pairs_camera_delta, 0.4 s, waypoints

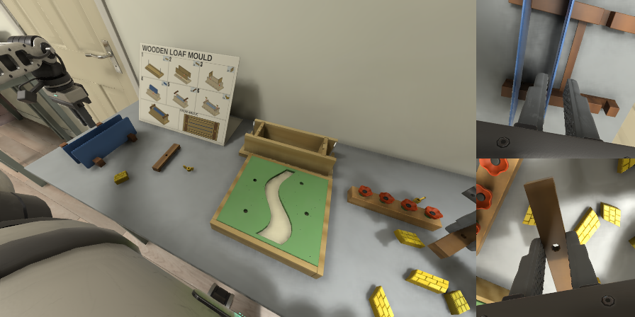R 417 141 315, 0 68 73, 36 68 -64, 23. L -497 -119 571, 0 68 73, -91 -31 28, 18. Base. Head 26 47. Camera 1298, 0 -68 -73

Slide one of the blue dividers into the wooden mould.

R: position x=+0 y=+0 z=+0 grip=-22 | L: position x=+1 y=+30 z=+30 rotation rx=+0.0 ry=+0.0 rz=+0.0
